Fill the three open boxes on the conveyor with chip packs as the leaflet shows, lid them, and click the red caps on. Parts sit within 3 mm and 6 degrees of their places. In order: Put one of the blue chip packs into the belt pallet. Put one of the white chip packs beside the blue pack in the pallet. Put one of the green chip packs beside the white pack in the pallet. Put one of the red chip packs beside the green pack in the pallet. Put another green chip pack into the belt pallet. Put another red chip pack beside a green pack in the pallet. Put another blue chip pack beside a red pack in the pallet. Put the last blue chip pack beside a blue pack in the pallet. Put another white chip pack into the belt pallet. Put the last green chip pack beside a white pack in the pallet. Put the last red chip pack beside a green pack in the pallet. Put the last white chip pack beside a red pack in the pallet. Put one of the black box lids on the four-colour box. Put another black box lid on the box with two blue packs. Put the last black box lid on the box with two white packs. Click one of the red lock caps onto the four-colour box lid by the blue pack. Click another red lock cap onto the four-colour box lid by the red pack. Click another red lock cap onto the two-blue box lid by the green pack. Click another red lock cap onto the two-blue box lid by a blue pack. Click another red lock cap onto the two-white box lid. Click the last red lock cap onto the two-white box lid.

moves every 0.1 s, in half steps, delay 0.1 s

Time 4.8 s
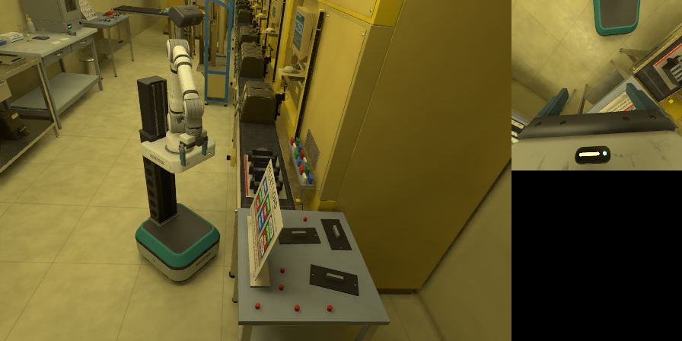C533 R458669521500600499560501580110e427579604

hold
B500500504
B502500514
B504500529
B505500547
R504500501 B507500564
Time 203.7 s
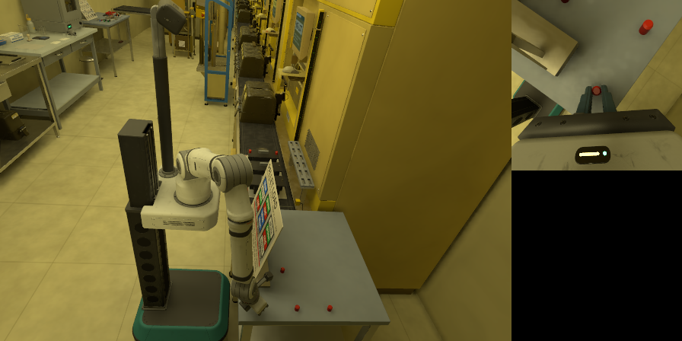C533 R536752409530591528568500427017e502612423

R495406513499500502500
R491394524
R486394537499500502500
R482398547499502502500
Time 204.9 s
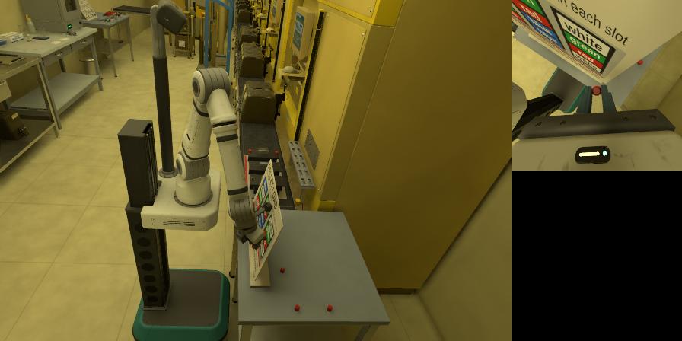C533 R526691435526594523566500425017e476564476

R489408567499500502500
R496416576499500502500
R507424582
R518436591503498499500
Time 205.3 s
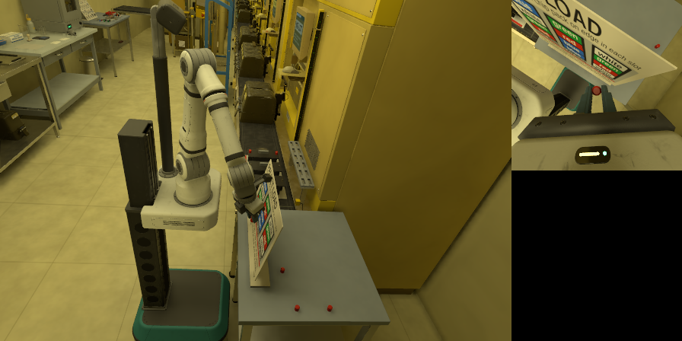C533 R524673450525594521565500424017e463560498

R529446597
R538458601503496497500
R544466603504496495500
R546472603506496496500
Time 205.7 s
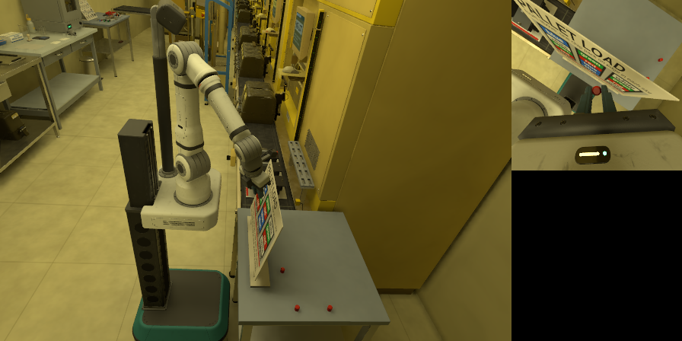C533 R530662470526594523567500426017e451561508

R548472604506496496500
R548472602504494495500
R548472602504494495500
R548474604504496495500
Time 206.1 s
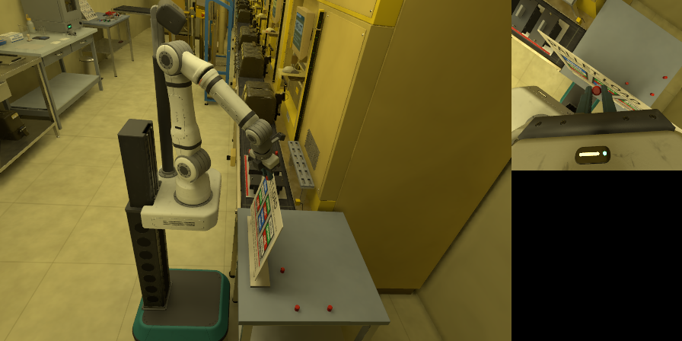C533 R537658489527593525569500427017e445561507

R547480606506496496500
R545488610506494496500
R543500611503492497500
R538512611503492497500
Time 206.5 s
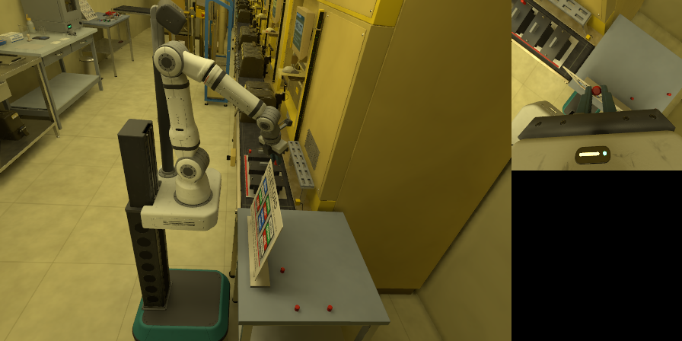C533 R547653513528592529572500430017e447561501

R533524609503490497500
R527538607503490499500
R523548606503488499500
R520554602503488499500
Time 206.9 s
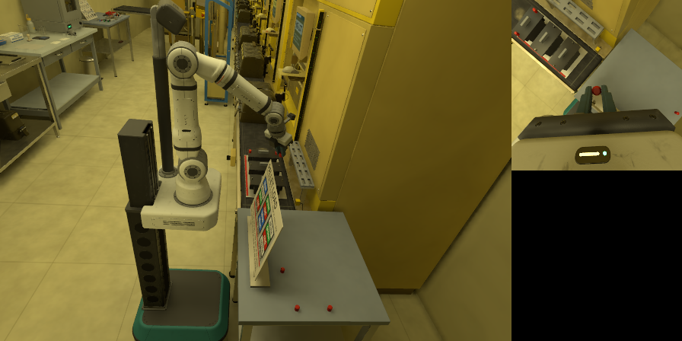C533 R552658533527591531575499434017e456560500

R519556602501488498500
R517558601500488500500
R519558602500488500500
R519558602502488501500
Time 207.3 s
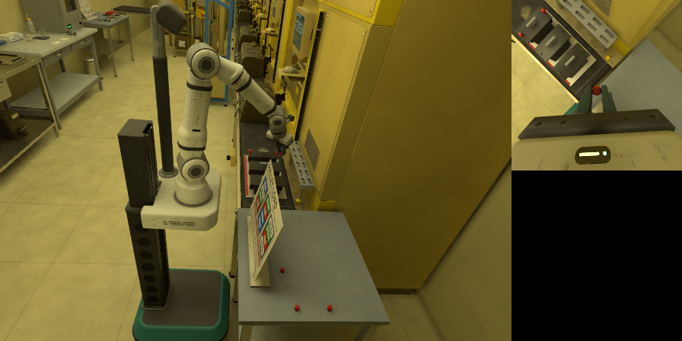C533 R556669553525591533581499441017e472561505

R519558602502488501500
R517560601500488500500
R518560603500490500500
R518560603501490498500
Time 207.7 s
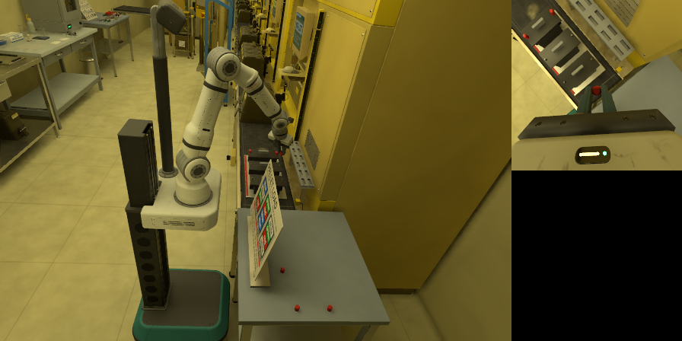C533 R559682576521591534586500448017e491567521

R519558602501488498500
R517558601500488500500
R517560601502488501500
R517560601502488501500
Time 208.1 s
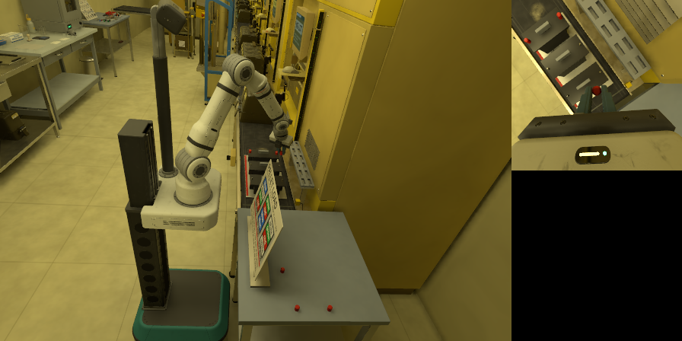C533 R562694597518592536589499455017e502576536

R519560602500488500500
R519560602500488500500
R517562601501488498500
R517560601501488498500
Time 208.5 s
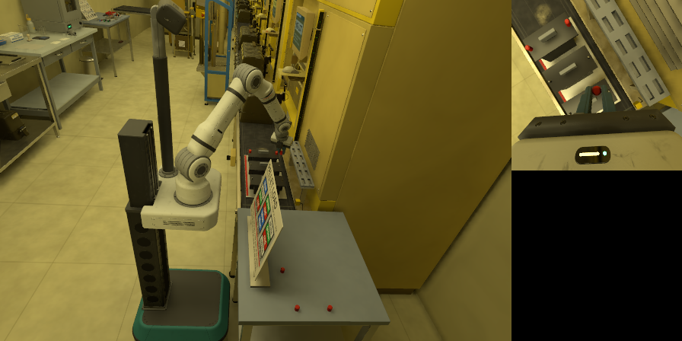C533 R566706617515592537593500463017e510589550

R517562601500490500500
R516568592500490500500
R513574576503492499500
R508578550503494499500
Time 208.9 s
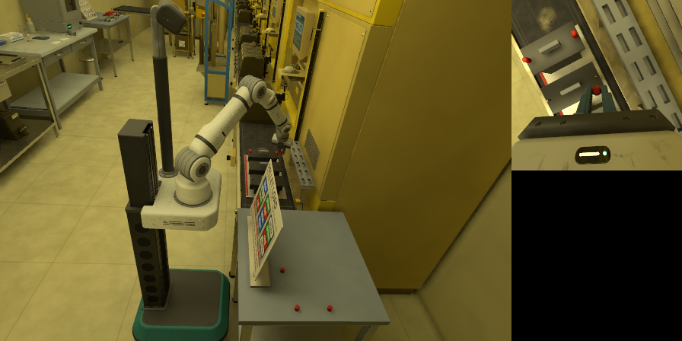C533 R568718637512592537595499470017e515605563

R504580527
R503570510500498500500
R501550503
R501526498
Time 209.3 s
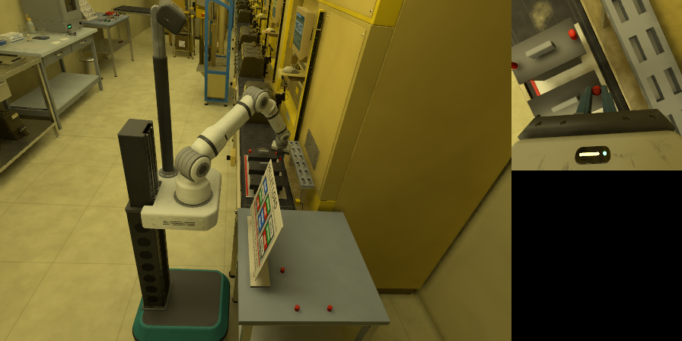C533 R569733642512592538596500472017e519615569

hold
hold
R500500500
hold
R500504500
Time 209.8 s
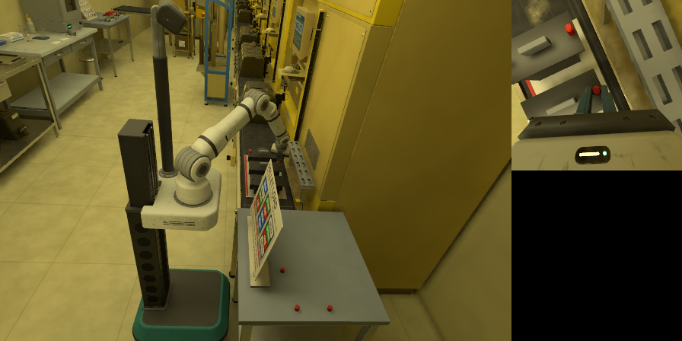C533 R569735642512592538596500472017e519616569

R501510498503500499500
R501512498
R501512498
R500510500
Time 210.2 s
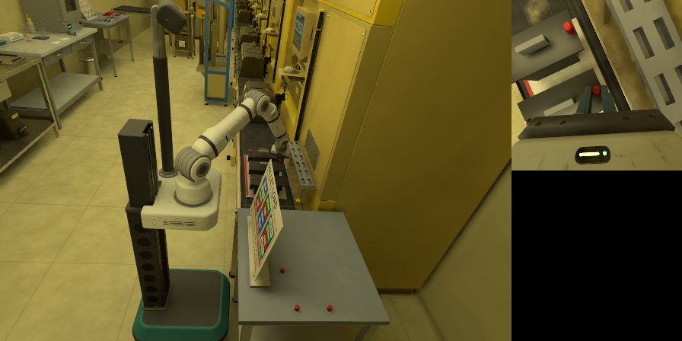C533 R570737641512591539596499472017e520617569

R501512498502500501500
R501510498
R498512499
R497512501
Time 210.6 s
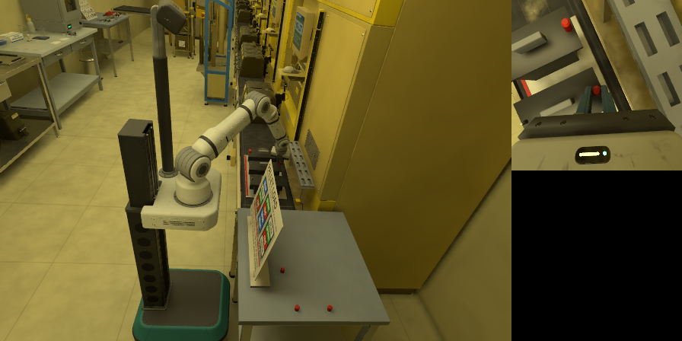C533 R570739641512591540596500472017e521619569

R497512501
R500510500
R500512500
R500512500
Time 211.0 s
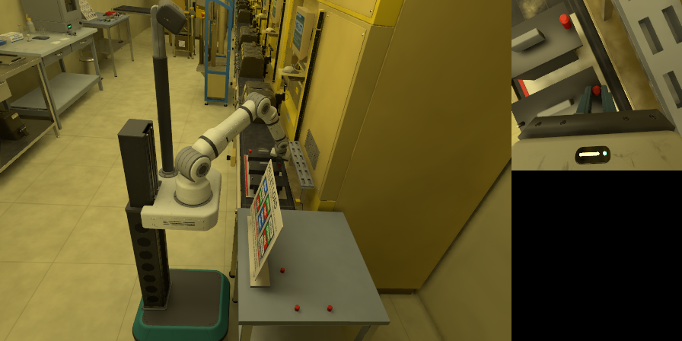C533 R569742641512591540596500472017e521620570

R500512500501500498500
R500514500
R500520500
R502522501
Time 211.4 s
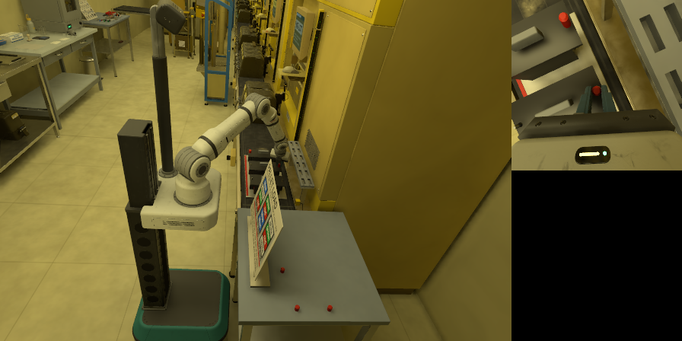C533 R569743641513590541596499472017e521621570

R502502501
hold
hold
hold
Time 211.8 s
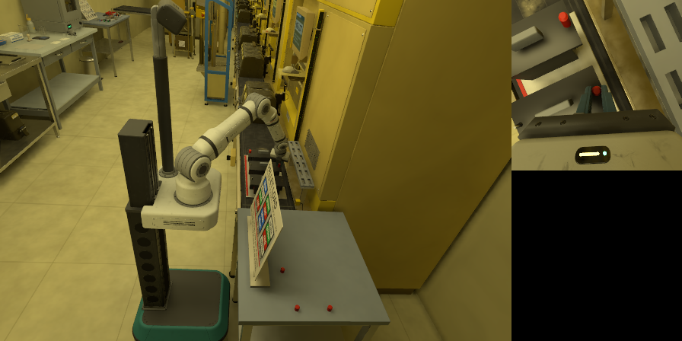C533 R569743641512591540596499472017e521621570

hold
hold
R500500500
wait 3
R500500500500500500521
hold
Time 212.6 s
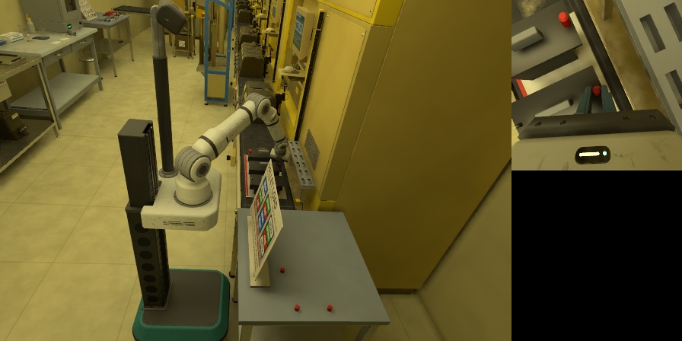C533 R569743641512591540596499472017e521621570

hold
hold
hold
hold
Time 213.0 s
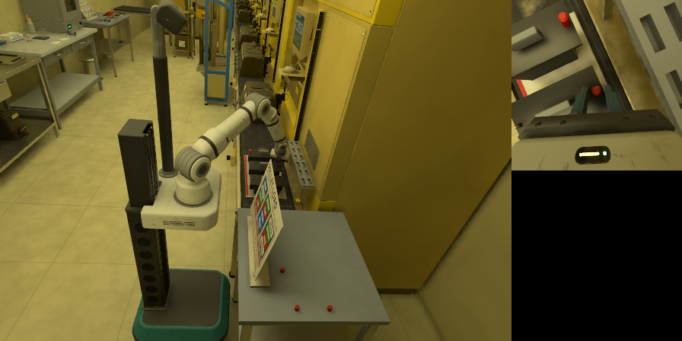C533 R569743641512591540596500472038e521621570

hold
hold
R500480500
R501460498
R502434490500496500500
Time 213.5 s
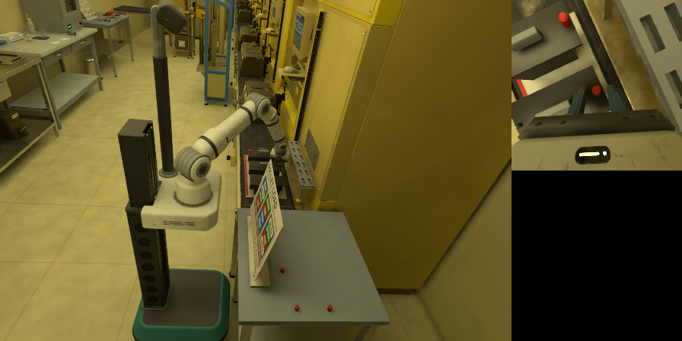C533 R570740641512591540596499472038e520618569

R499424474499492502500
R501434447500486500500
R499458418500478500500
R499482399500472500500
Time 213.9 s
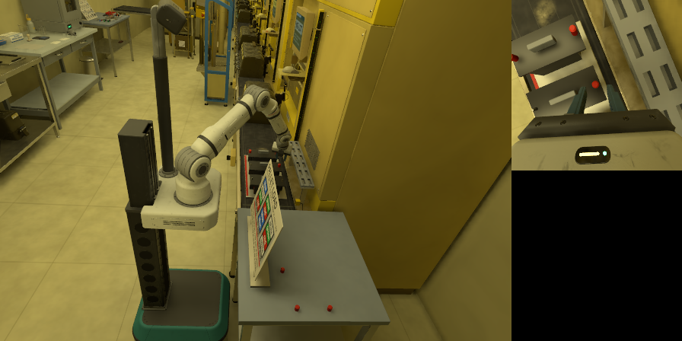C533 R570727634510591541598499479038e520606561

R500494390499468502500
R498502388499466502500
R499502386499466502500
R497502385500466500500
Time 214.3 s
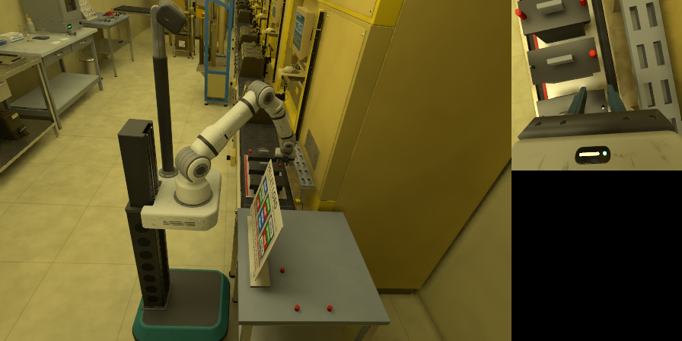C533 R570726611500591542600500501038e524600549

R497502385500468500500
R499502386499468502500
R499502386499466502500
R497502385500466500500
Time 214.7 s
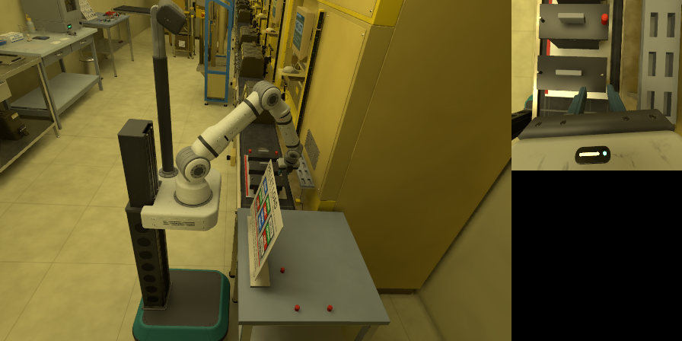C533 R570726588490591541597500524038e529597536

R500502384498468499500
R500502384498468499500
R500502384499466502500
R500502384499466502500
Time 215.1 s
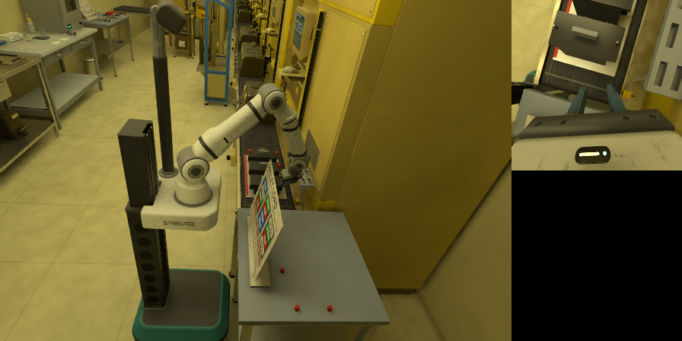C533 R570727564481591538589499546038e533595524

R500502384498468499500
R500502384498468499500
R500502384498466499500
R501504382497466501500
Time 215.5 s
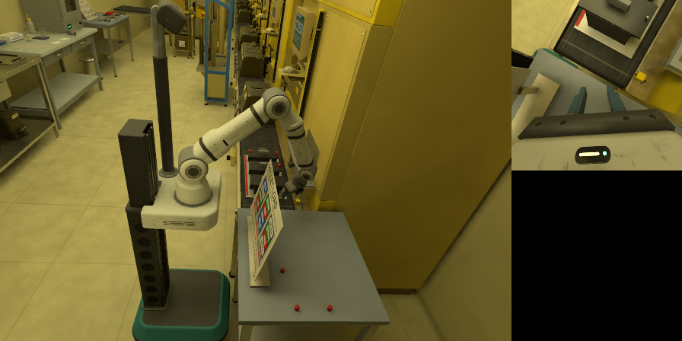C533 R570727540473591532576499565038e536595511

R501504382497468501500
R502502383500468500500
R502502383500466500500
R502502383498466499500
